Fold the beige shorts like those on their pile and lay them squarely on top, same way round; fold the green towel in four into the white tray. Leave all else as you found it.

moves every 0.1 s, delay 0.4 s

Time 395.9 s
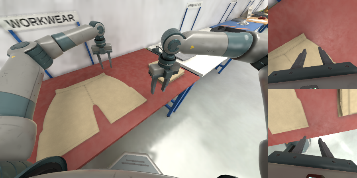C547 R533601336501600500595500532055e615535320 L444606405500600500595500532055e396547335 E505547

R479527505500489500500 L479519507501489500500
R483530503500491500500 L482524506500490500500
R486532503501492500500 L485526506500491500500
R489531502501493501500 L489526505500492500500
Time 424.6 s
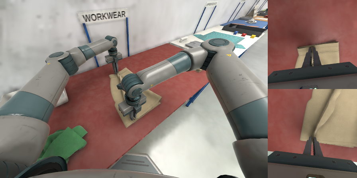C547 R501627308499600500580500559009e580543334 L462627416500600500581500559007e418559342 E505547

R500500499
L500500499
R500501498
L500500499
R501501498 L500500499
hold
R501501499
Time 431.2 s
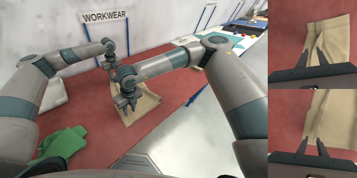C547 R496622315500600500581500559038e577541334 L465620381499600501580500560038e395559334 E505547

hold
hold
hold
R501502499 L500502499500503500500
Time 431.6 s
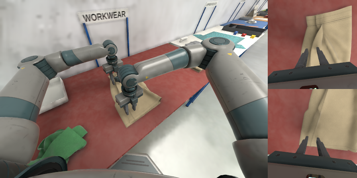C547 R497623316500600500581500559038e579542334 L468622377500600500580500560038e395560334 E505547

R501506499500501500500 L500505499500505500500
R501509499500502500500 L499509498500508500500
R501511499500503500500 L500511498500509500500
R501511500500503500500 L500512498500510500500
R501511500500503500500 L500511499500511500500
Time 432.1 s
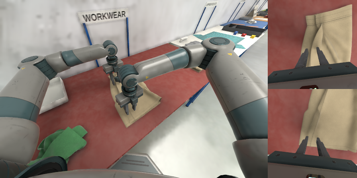C547 R497623317500600500581500559038e579542334 L468623377500600500582500558038e395560334 E505547

R501510499500503500500 L500510499500510500500
R501509499 L500508499500508500500
L500505498
R501502499500501501500 L500502499500502500500
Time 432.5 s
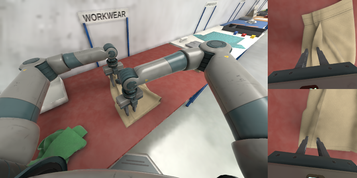C547 R498627317500600500583500556038e579545335 L468627377500600500588500547038e395563334 E505547

R501500499
L501499499
hold
hold
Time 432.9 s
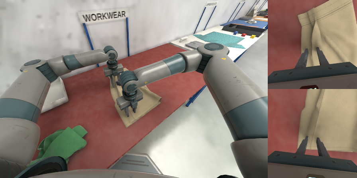C547 R498630317500600500584500554038e579547335 L467629377500600500591500541038e394564333 E505547

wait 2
L501500499
R501500499
L501501499
L501501499
hold
L500501499
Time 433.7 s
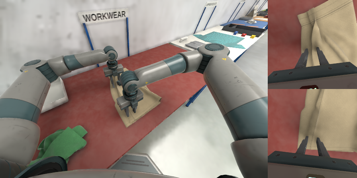C547 R498630317500600500584500554038e579547335 L467630377500600500591500541038e394564333 E505547

R501501499500500500495 L500500499500500500495
hold
R500500499
L501500499
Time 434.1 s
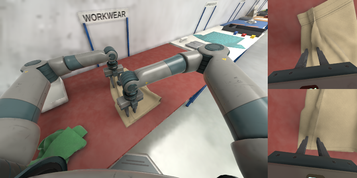C547 R498630317500600500584500554038e579547335 L467630377500600500591500541038e394564333 E505547

hold
hold
hold
hold
hold
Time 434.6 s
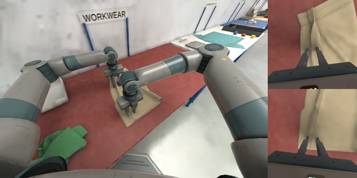C547 R498630317500600500584500554033e579547335 L467630377500600500591500541033e394564333 E505547

hold
R501501499
hold
R501500499
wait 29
R500501499
hold
R500500499
L500501499
L500500499
hold
hold
hold
R501500499500500500494 L501500499500500500494
hold
hold
hold
R501501499500500500494 L500500499500500501494
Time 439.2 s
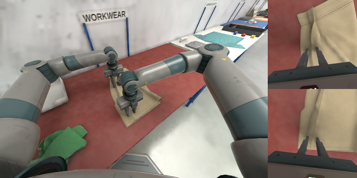C547 R498630317500600500584500554033e579547335 L467630377500600500591500541033e394565333 E505547

hold
R500500499500500500495 L500500499500500501495
hold
R500500499500500500494 L500500499500500500494
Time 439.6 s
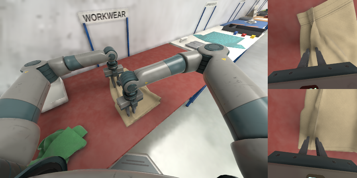C547 R498630317500600500584500554021e579547335 L467630377500600500591500541021e394565333 E505547

hold
R501500499500500500497 L500501499500500500497
hold
L501500499500500500495
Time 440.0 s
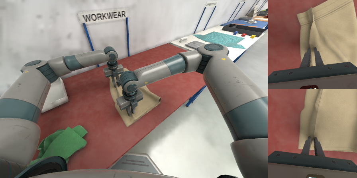C547 R498630317500600500584500554011e579547335 L467630377500600500591500541011e394565334 E505547

hold
hold
hold
hold
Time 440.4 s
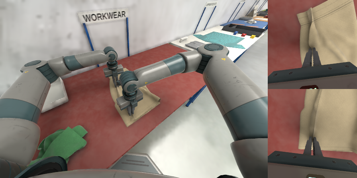C547 R498630317500600500584500554007e579547335 L467630377500600500591500541002e394565333 E505547

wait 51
R501496499501500499500 L501495499501500499500
R501491499502500498500 L501490499501500498500
R500486499503500497500 L500484499502500497500
R500483499503500497500 L500482499502500496500
R499482498503500496500 L499481498502500496500
R498482497503500495500 L498482497502500495500
R498483496503500494500 L497483496503500494500
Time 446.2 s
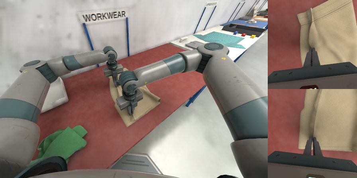C547 R498629316502600501584498554007e577545335 L467629377502600501591498541002e393564333 E505547

R497486495504500494500 L496486496503500494500
R496490494504500493500 L494490495503500492500
R494494494505500493500 L493493494504500491500
R492496492505500492500 L490495491505500489500
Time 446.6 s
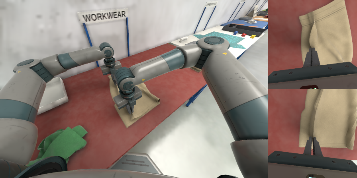C547 R497623316507600505584492553007e572539335 L467622376507600503591492541002e388562330 E505547

R490497490506500491495 L488496490505500488500
R490497489506500491500 L487497490505500488500
R491498490506500491500 L488498491505500488500
R493501492505500492500 L490501492505500489500
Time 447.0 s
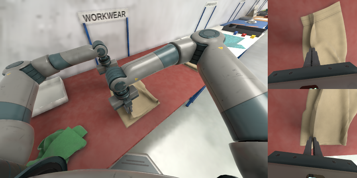C547 R495620315515598510583482553007e562534334 L464619375517598508590482540002e380563324 E505547

R494504493505500492500 L492504493504500490500
R495508494505500493500 L493508494504500491500
R496511495504500494500 L494510495504500491500
R497513495504500494500 L495512496504500492500
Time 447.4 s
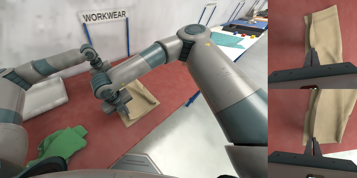C547 R492619312526595517580469551005e548531333 L460619372531594514586466539002e369566314 E505547

R497514495504500495500 L496513496504500493500
R498513496504500495500 L497512497503500494500
R499511497503500496500 L497511497502500495500
R500507498 L499507498
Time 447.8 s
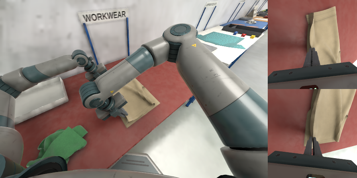C547 R490622310533592522577460549005e538532331 L457622370541589518581455537002e362570306 E505547

L500503499501500498500
hold
hold
hold
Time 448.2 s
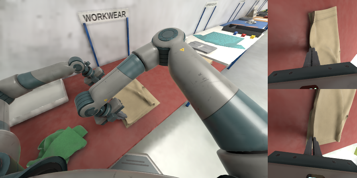C547 R489627309539588525575453547005e531535330 L456626369547586521578448535002e359572301 E505547

hold
hold
hold
hold
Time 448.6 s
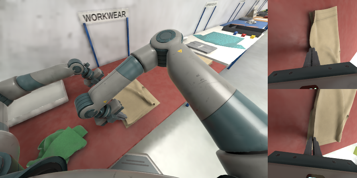C547 R489627309539588526575453547005e531535330 L456627369548585522577447535002e358573301 E505547

hold
hold
hold
hold
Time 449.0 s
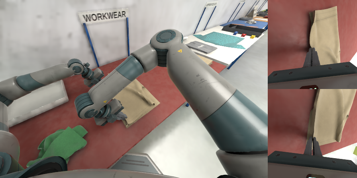C547 R489627309539588526575453547005e531535330 L456627369548585522577447535002e358573301 E505547

hold
hold
hold
hold
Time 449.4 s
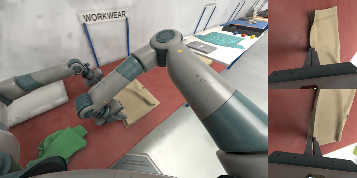C547 R489627309539588526575453547005e531535330 L456627369548585522577447535002e358573301 E505547

hold
hold
hold
hold
hold
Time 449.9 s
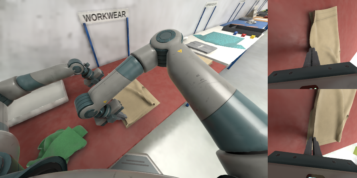C547 R489627309539588526575453547005e531535330 L456627369548585522577447535002e358573301 E505547

hold
hold
hold
hold
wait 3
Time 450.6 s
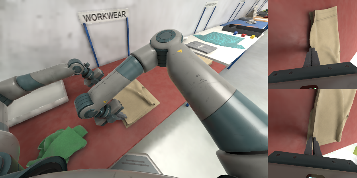C547 R489627309539588526575453547005e531535330 L456627369548585522577447535002e358573301 E505547

hold
hold
hold
hold
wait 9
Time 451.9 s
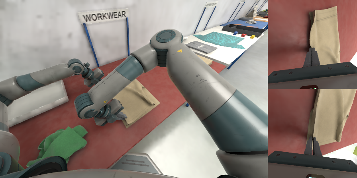C547 R489627309539588526575453547005e531535330 L456627369548585522577447535002e358573301 E505547

hold
hold
hold
hold
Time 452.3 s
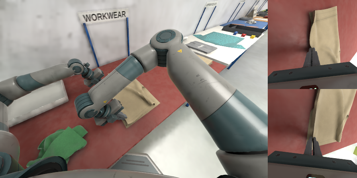C547 R489627309539588526575453547005e531535330 L456627369548585522577447535002e358573301 E505547

hold
hold
hold
hold
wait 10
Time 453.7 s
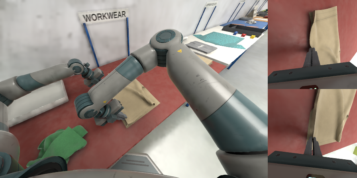C547 R489627309539588526575453547005e531535330 L456627369548585522577447535002e358573301 E505547

hold
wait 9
R501499499500500500517 L501499499500500500520
hold
hold
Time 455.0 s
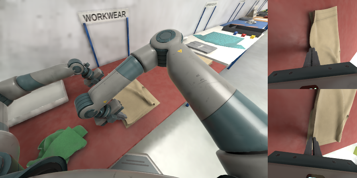C547 R489627309539588526575453547005e531535330 L456627369548585522577447535002e358573301 E505547

hold
hold
hold
hold
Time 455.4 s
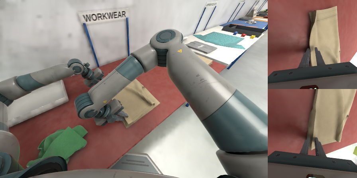C547 R489627309539588526575453547022e531535330 L456627369548585522577447535022e358573301 E505547

R499498498 L499497498
R498496497 L497495498
R496494496 L495493497
R496492496 L495492496
R496491496 L494491496
R496491496 L494491496
R497491496 L494490496
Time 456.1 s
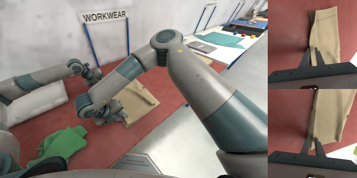C547 R489627309539588526575453547022e530534329 L455626369548585522577447535022e358572300 E505547

R497490497 L496489495
R499488498500502501500 L497488496500502502500
R500487498499505502500 L498488496500504503500
R503486499498508504500 L499486495499507505500
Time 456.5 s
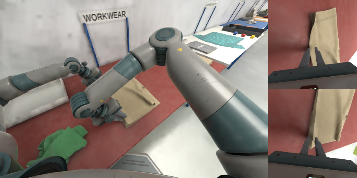C547 R487624307539588526575453547022e529533329 L453624368548585522577447535022e356571298 E505547

R505485500498511506500 L500485494499510507500
R508484502498513507500 L501483493499511508500
R510483503498514507528 L502482491499512509528
R512482505498514508500 L502481490498512509500
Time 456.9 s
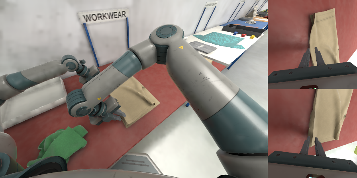C547 R486620307539589524577455545022e531531329 L452620367547586520579449533022e356569299 E505547

R514481506498514508500 L503481488498513509500
R517481507497514508500 L504481488498513510500
R518483507497515508500 L505482487498513510500
R518485508497516508500 L505484487498513510500
